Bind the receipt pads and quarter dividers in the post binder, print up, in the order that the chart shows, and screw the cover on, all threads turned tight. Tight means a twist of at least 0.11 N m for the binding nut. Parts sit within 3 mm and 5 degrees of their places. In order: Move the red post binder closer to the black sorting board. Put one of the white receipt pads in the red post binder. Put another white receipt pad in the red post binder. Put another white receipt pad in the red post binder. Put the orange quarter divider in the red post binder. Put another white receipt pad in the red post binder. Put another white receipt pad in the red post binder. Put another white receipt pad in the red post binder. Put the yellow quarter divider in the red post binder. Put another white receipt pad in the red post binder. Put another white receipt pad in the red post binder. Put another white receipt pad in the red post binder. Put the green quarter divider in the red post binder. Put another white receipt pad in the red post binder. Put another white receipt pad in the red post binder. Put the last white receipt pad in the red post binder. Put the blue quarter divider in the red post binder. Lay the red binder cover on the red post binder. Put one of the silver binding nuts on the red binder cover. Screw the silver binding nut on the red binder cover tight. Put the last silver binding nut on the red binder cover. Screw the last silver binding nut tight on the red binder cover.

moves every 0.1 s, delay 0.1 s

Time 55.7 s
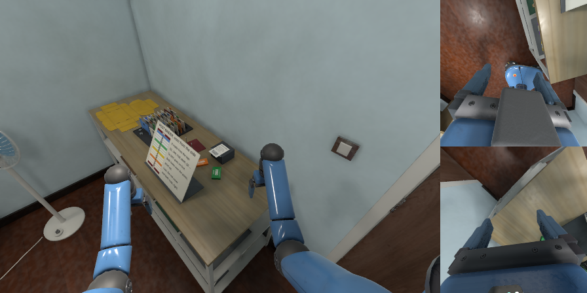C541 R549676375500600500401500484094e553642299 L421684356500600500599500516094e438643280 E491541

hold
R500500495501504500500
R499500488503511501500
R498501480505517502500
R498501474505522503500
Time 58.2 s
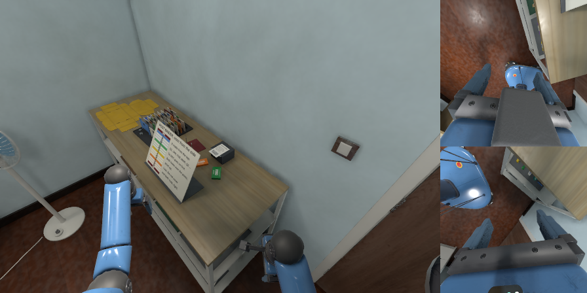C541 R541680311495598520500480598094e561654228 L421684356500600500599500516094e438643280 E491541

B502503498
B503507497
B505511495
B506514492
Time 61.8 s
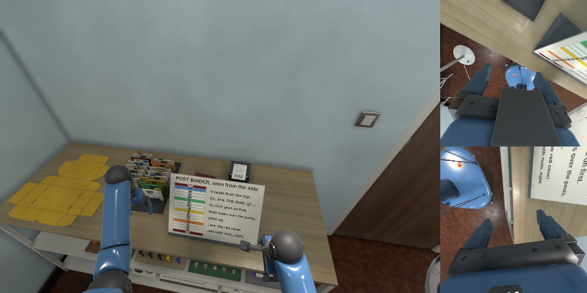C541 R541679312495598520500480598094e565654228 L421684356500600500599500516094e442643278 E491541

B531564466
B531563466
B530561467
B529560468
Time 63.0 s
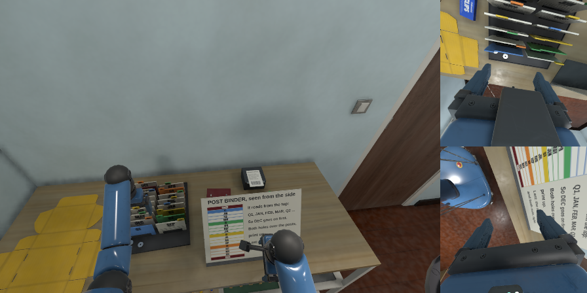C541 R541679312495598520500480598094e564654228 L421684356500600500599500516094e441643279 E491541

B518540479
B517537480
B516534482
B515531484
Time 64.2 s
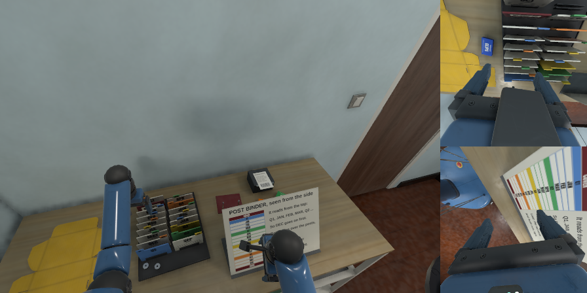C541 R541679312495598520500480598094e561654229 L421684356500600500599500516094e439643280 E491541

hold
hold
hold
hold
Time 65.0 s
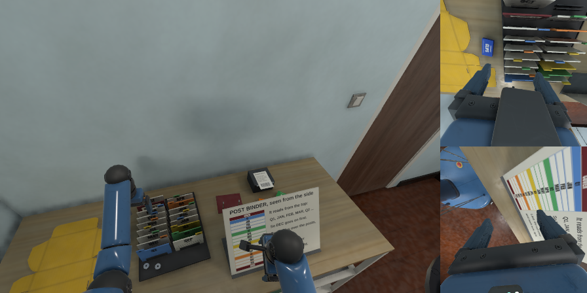C542 R541679312495598520500480598094e561654228 L421684356500600500599500516094e439643280 E491542

E526569
E531585
E529580
E520554
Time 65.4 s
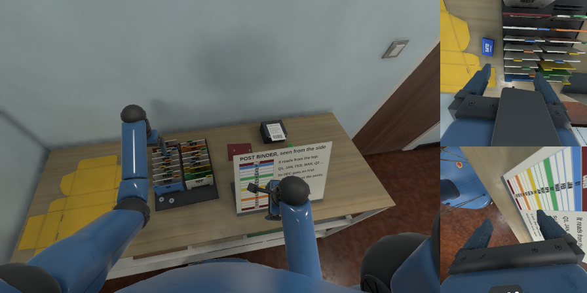C558 R550674312497598521511480597094e560649227 L434678369500600500600500505094e444637291 E497558

hold
hold
hold
hold
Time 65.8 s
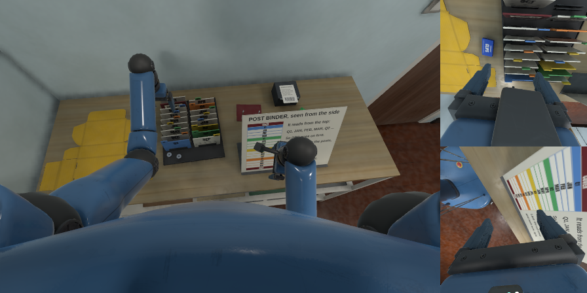C566 R554672312498598521516480597094e560647226 L442676375500600500600500500094e447635297 E500566

hold
hold
hold
R500504500e500504500 L500504500e500504500
R500511500e500512500 L500511500e500512500
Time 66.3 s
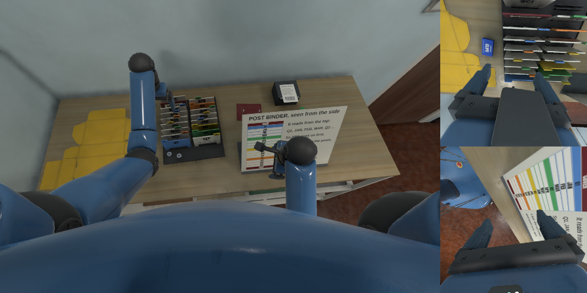C566 R554672312498598521516480597094e560646226 L442676375500600500600500500094e447635297 E500566

R500519500e500519500 L500519500e500519500
R500524500e500521498 L500524500e500522499
R500525500e500520497 L500525500e500522499
R500523500e500520498 L500523500e500521499
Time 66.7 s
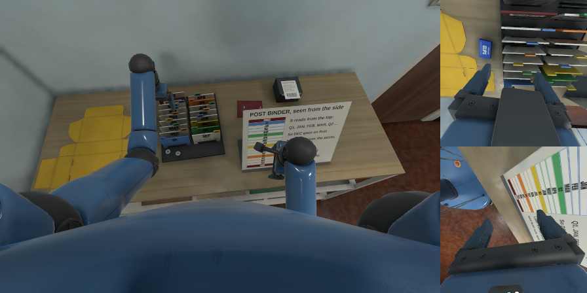C566 R554673312498598521516480597094e560645226 L442678375500600500600500500094e447634297 E500566

R500521499e500520500 L500520500e500520500
R500517499e500521501 L500517500e500520500
R500511500e500519504 L500511500e500518501
hold
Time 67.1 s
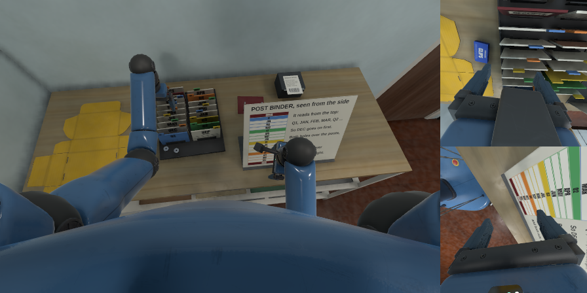C566 R554673312498598521516480597094e560645226 L442677375500600500600500500094e447634297 E500566

hold
hold
hold
hold
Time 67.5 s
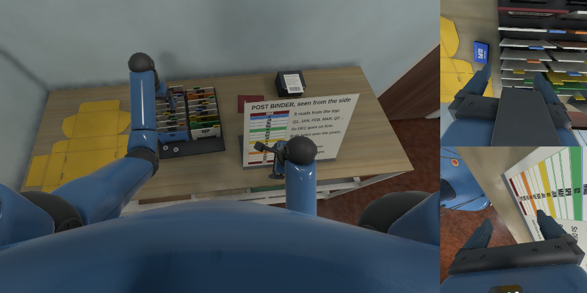C566 R554672312498598521516480597094e560647226 L442676375500600500600500500094e447635297 E500566

L509498502500493499500
L518496504500485498460
L524495506500480497460
L529495506499477497460
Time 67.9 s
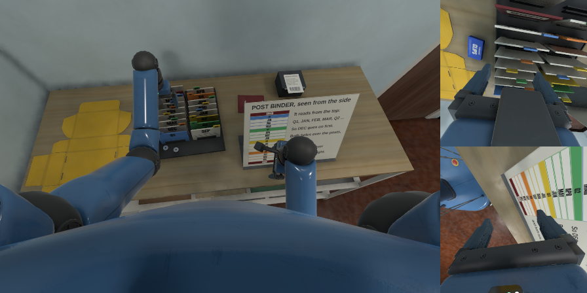C566 R554672312499598521516480597094e560647226 L447675376502600500599498515094e449634298 E500566

L533494507498473496500
L536495508498471495460
L538496507497469495471
L540496507496468494500
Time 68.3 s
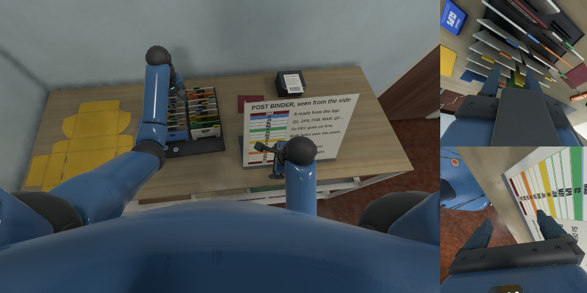C566 R554672312498598521516480597094e560647226 L462673379508600499584493554054e453632301 E500566

L541496507496468493500
L542497507496467492500
L543497507495466492500
L544498507494467491500
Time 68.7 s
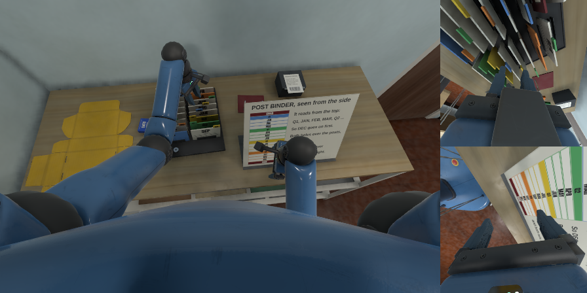C566 R554672312498598521516480597094e560647226 L478672382518598499552491585035e458629304 E500566

L544499507495468490500
L544501507495468490500
L543502508496470490500
L542503509498472490500
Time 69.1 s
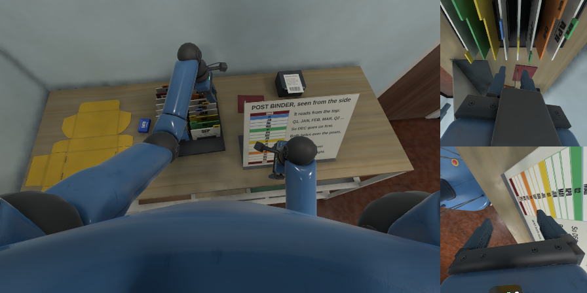C566 R554672312498598521516480597094e560647226 L500672386532595504498497600035e463627306 E500566

L541505509500474491500
L540508509502476491500
L537509510503477492500
L534510510504479493500
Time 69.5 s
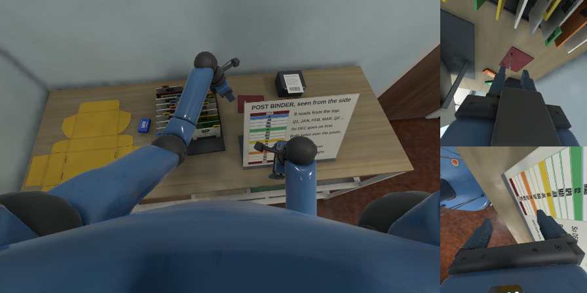C566 R554672312498598521516480597094e560647226 L518675390541590518461500592035e468628304 E500566

L530510510504481493500
L527510509505483494500
L522508508505485495500
L517506506504488496500
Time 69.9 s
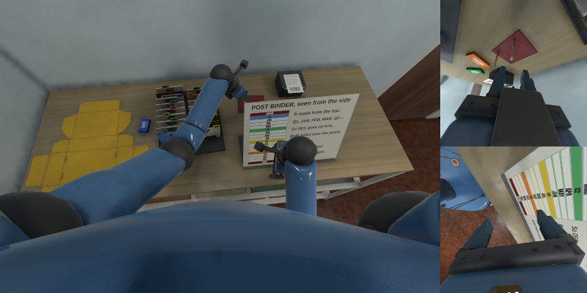C566 R554672312498598521516480597094e560647226 L531679394542584534437500577035e474628301 E500566

L509503503502494497500
L503501501
hold
hold
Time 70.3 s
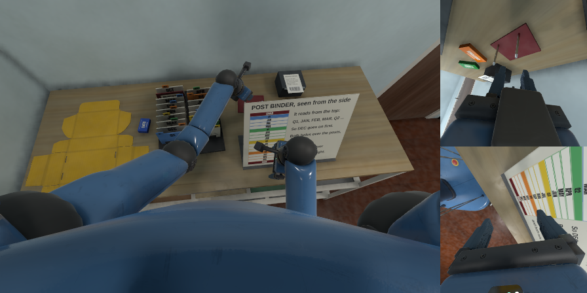C566 R554672312498598521516480597094e560647226 L535680395542582540431501572035e476629300 E500566

hold
L500508500500499501500
L500517500
L500522500
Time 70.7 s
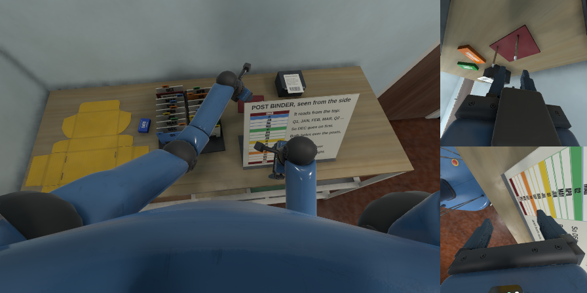C566 R554672312498598521516480597094e560647226 L535683395541582540430500571035e476628300 E500566

L500523500
L499521500
L499517499
L500511500501500500500
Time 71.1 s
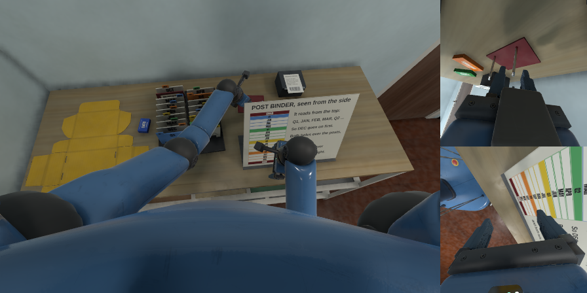C566 R554672312498598521516480597094e560647226 L535693395541582540430500571035e477627301 E500566

L500506500501500500465
L500502500
L500501499
hold
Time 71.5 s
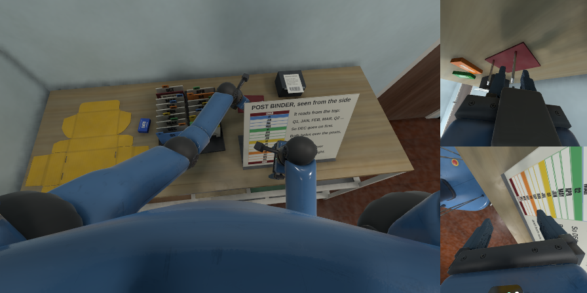C566 R554672312498598521516480597094e560647226 L535695395541582541430499571035e477626302 E500566

hold
hold
hold
hold
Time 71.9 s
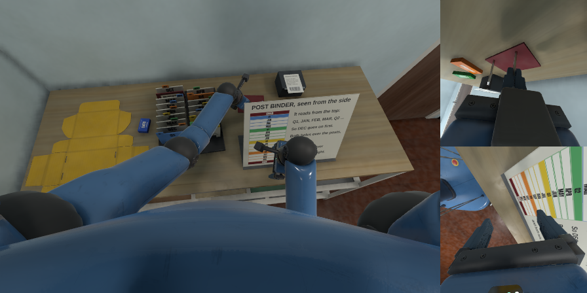C566 R554672312498598521516480597094e560647226 L535695395541582541430499571005e477627302 E500566

L500499500
L500496500
L500492500
L500486500
L500481500
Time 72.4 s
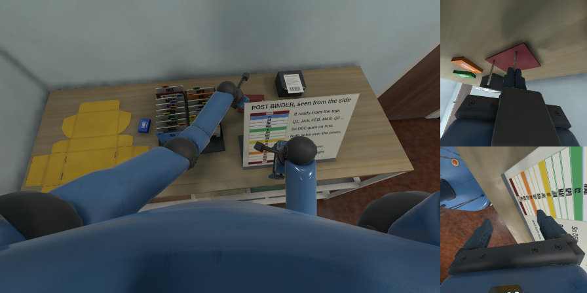C566 R554672312498598521516480597094e560647226 L535693395541582540430499571005e477627301 E500566

L500478500
L500479500
L500484500
L500491500
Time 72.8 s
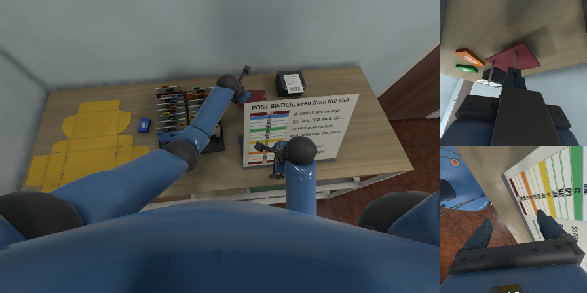C566 R554672312498598521516480597094e560647226 L535684395541582541430499571005e476628300 E500566

L500496500
hold
hold
L498493499
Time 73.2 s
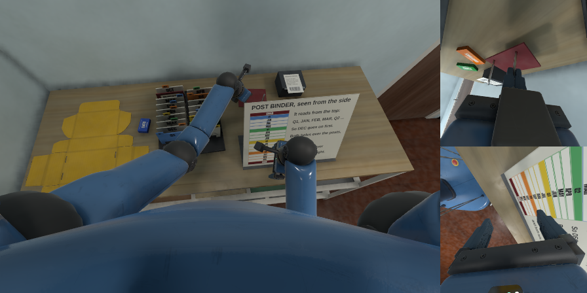C566 R554672312498598521516480597094e560647226 L535683395541582540430499571005e476629300 E500566

L496486498
L492479495
L488474492
L481471488500501500500
